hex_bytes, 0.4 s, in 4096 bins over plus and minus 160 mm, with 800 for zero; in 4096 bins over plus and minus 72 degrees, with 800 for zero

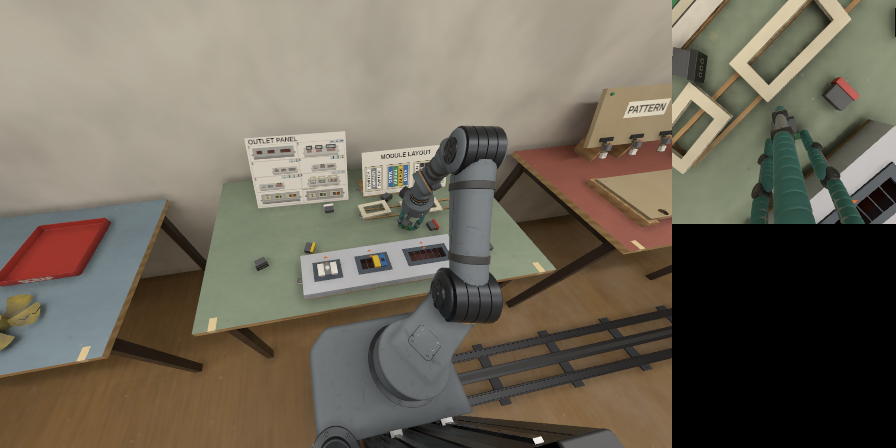R 304 732 597, 10 97 24, 98 -13 14, 53. Base. Camera 762, 0 78 63, 100 0 0

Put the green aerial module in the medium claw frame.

7F37474977D17E58D39A0800800800
